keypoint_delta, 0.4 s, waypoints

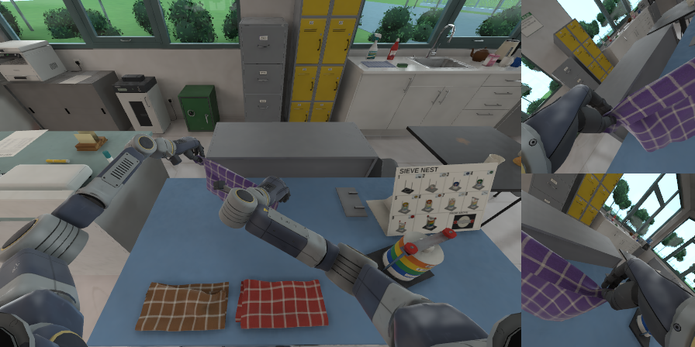R 41 498 398, 20 94 28, 54 -34 77, 0, tips 16 45 122, 22 59 126, 4 59 126, -13 51 122, -28 52 109. L -246 498 600, 19 94 28, -54 34 -77, 0, tips 18 -42 125, 22 -54 127, 7 -51 127, -13 -47 122, -28 -49 109. Base. Head 0 44. Camera 1561, 0 70 72, 100 0 0

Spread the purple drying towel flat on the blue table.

R500500501500500498500500498t504530483i498476489m500488494r500500500l500500500 L500500499499502497503499504t503460477i496525488m497513493r500500500l500500500 B500500500
